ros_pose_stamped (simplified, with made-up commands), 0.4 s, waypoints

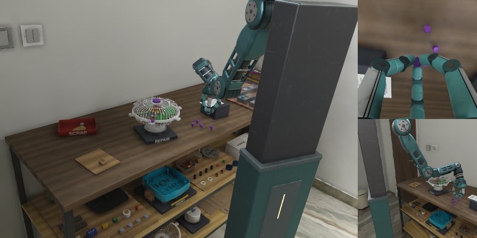R 496 -89 908, 0 0 -100, 10 100 0, 9, tips 0 -13 152, 11 6 152, -11 6 152. Base. Camera -718 627 1530, 82 -37 -44, -38 -92 7
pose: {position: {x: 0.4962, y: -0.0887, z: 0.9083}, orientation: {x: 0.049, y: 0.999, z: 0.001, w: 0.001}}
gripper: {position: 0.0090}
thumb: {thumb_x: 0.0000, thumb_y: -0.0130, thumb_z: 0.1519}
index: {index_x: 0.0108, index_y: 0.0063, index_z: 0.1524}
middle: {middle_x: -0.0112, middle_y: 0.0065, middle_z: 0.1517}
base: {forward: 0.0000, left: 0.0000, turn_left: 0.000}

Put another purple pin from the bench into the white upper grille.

pose: {position: {x: 0.5025, y: -0.0833, z: 0.9834}, orientation: {x: 0.103, y: 0.992, z: 0.017, w: 0.075}}
gripper: {position: 0.0000}
thumb: {thumb_x: 0.0000, thumb_y: 0.0021, thumb_z: 0.1439}
index: {index_x: -0.0092, index_y: -0.0048, index_z: 0.1394}
middle: {middle_x: 0.0078, middle_y: -0.0046, middle_z: 0.1397}
base: {forward: -0.0001, left: 0.0000, turn_left: 0.000}
